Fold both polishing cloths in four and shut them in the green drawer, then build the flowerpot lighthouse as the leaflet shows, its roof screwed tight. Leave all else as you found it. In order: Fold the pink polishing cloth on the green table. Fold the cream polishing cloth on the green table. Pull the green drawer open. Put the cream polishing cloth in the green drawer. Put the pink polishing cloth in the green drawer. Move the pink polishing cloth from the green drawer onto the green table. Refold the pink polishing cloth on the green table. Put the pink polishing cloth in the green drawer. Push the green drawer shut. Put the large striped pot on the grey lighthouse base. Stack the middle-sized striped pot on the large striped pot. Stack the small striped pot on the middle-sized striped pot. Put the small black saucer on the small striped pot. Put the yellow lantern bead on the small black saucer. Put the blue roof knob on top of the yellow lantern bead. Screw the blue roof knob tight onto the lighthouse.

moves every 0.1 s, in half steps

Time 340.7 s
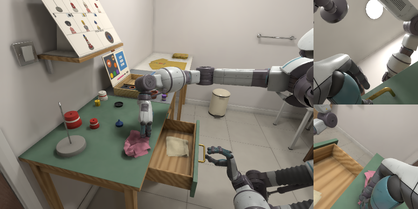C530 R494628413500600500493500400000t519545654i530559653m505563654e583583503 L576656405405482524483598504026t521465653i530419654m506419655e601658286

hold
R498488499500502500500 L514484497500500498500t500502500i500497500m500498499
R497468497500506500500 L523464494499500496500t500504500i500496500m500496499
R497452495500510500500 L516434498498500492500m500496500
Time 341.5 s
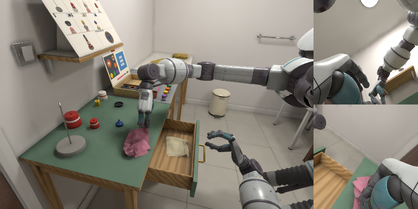C530 R493612412498600498477497403000t518545654i530557653m505563654e584576506 L572632408403500524500600500034t521469653i530415654m506415655e598655283

R501438510487532505500 L429430520492500469500e465482507
R500434515487534505500e532474545 L426440517494502467500e463480509
R500436515485534508500e534474543 L425452513495502466500e461480510
R500438515485536508500 L426462509495502466500e463476507
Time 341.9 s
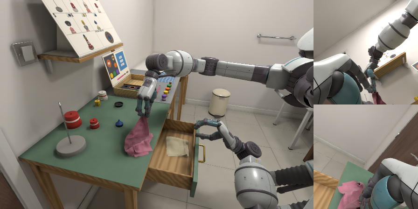C530 R492598415492599489453486413000t518546654i530557653m505563654e590571515 L556621411406525524525597495034t521469653i530415654m506415655e590651285

R500440516485536508500 L425470505495502466500e461474508
R501440518485534508500 L424474503495502464500e458472507
R503444518485534508500 L424478501495502464500e458470507
R504444517484534508500 L423478499497502466500e458464505
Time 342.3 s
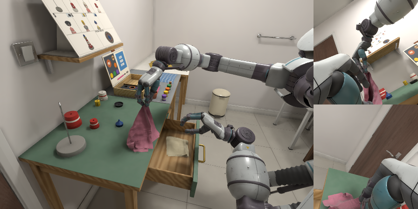C530 R492585418483597482434475430000t518546654i530557653m505563654e597566523 L540617412416549524549587491034t521469653i530415654m506415655e581645286

R504448517484534510500 L422476495497502466500t500501500i500499500m500499500e457458501
R505450519484534510500 L427474488501504465500e462452487
R505450519484534510500 L429472481506508466500e468446471
R505450519484534510500 L433470472508510467500e477440452
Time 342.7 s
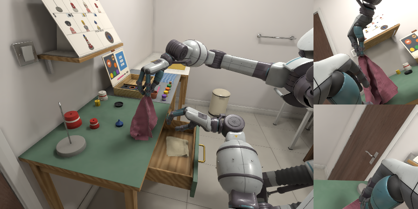C530 R493574422470592476421462452000t518546654i530557653m505563654e605563529 L526612410432568529568572490035t521470653i530414654m506414655e573635283

R505454519484534510500 L437468464510512468500e487438439
R504452517484534510500 L442466459515514471500e498436428
R505456519484534510500 L447466456517514471500e507436422
R504452517484534510500 L447466454518514473500e514436424
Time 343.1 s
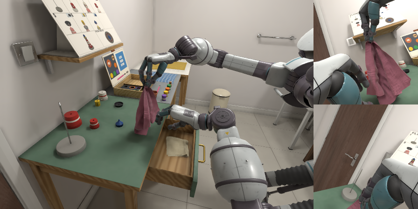C530 R493563426457587474415451478000t518546654i530557653m505564654e609562533 L515605402452577542581557489035t521470653i530414654m506414655e572621270

R507452519486534510500 L447466454518514473500e519436427
R505452519486534510500 L447468454518514473500e520438433
R504452517484534510500 L447466454520514472500
R504456517484532510500 L447470454518514473500
